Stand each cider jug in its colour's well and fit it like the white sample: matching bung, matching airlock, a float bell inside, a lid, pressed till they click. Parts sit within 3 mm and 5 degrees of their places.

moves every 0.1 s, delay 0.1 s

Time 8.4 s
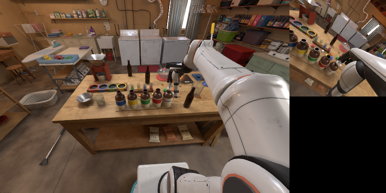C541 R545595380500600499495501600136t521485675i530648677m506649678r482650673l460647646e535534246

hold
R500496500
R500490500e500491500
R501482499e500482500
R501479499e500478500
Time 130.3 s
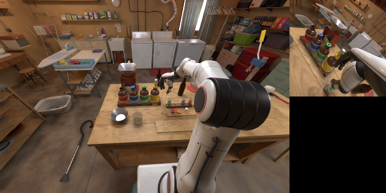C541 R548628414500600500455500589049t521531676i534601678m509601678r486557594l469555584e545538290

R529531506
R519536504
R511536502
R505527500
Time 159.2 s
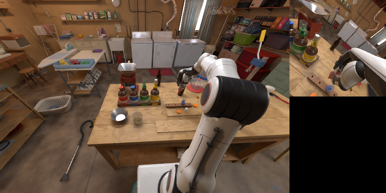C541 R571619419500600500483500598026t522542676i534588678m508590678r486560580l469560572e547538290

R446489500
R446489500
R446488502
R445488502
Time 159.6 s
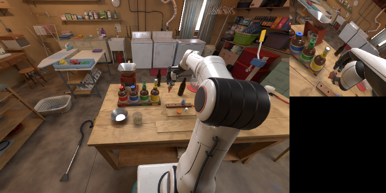C541 R548614420500600500483500598026t522542676i534588678m508590678r486560580l469560572e541537286

R446489503
R447489503
R447489504
R446489505500499501500
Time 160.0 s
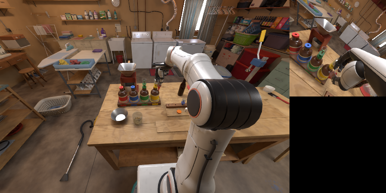C541 R524610422501600500483500598026t522542676i534588678m508590678r486560580l469560572e536537286

R446489506
R447489506
R447488506
R447488506
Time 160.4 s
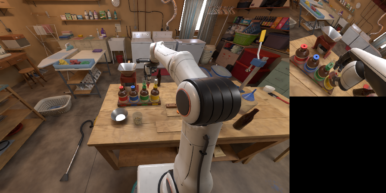C541 R503606424501600500482500598026t522542676i534588678m508590678r486560580l469560572e532538290

R447488507
R448489508
R448489509
R447489509
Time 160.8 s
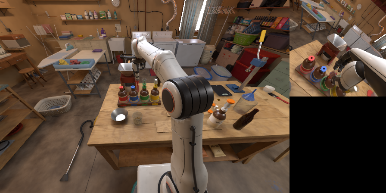C541 R477601428501600500482500598026t522542676i534588678m508590678r486560580l469560572e522544300

R448488509
R449491509500499501500
R453498509
R462508508
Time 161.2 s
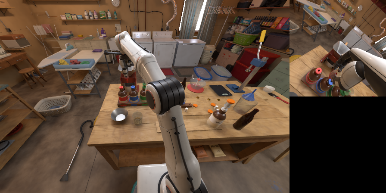C541 R454597433501600499481501598026t522542676i534588678m508590678r486560580l469560572e511555312

R474519505t502537486i496481493r500501499
R485525503
R494521501
R500513499
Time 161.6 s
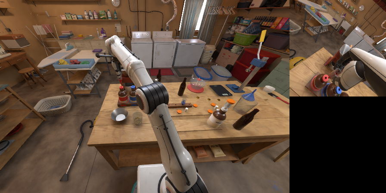C541 R444606435501600499481501598026t522542676i533588678m508590678r486561579l469560572e506559315

R502506499
R502502499
hold
hold
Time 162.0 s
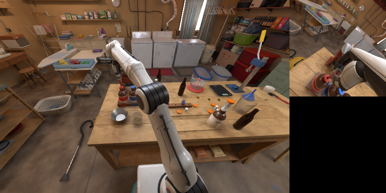C541 R443609435500600500481500598026t522542676i533588678m508590678r486561579l469560572e507558314

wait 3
R503499499
hold
R503498498
R502498498
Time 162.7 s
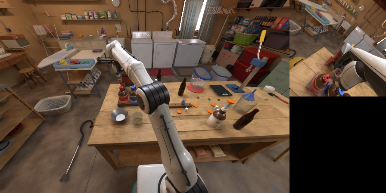C541 R444609435500600500481500598026t522542676i533588678m508590678r486561579l469560572e507558314

hold
hold
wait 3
R500501501
R499503503499500500500
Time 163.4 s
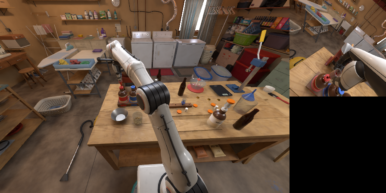C541 R444609435500600500481500598026t522542676i533588678m508590678r486561579l469560572e507558314

R499504502
R501505500
R501506498
R501508498
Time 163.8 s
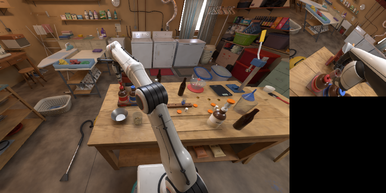C541 R443611436500600499481501598026t522542676i533588678m508590678r486561579l469560572e506559315

R501510499
R502511499
R502511499
R501510499
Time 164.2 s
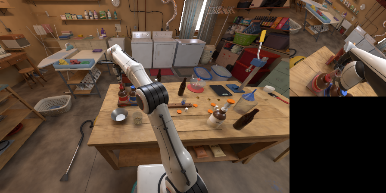C541 R443616436500600499481501598026t522542676i533588678m508590678r486561579l469560572e507559315

R501509498
R501508498
R501511498
R501513498
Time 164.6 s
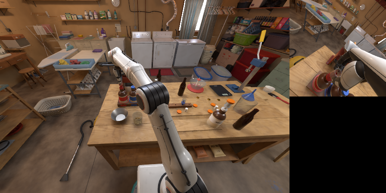C541 R443618436500600499481500598026t522542676i533588678m508590678r486561579l469560572e507558315

R502513498
Rt504538485
hold
hold
R501506499t502519494i499490497m500490496
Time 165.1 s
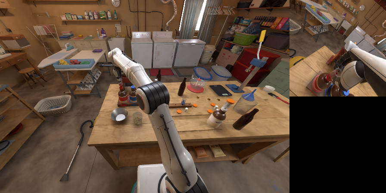C541 R443619436499600500481500598026t522543676i533589678m508591677r486561579l469560572e507558315

R501500499t500500501i500499500m500499500
R501497499t500499500i500501500m500501500
R501496498t500499500i499502500m500502500
R502495498t500499500i499502500m500502500
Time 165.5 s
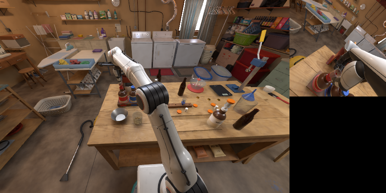C541 R443618436500600499481501598031t522540676i534591678m508593678r486561579l469560572e507559315

R502491498t500499500i500502500m500502500
R502480499t500493500i500509500m500508500r500498505l501498505
R503469498t500492500i500511500m500508500l500498504
R511464495i500508500r500498509l501497508
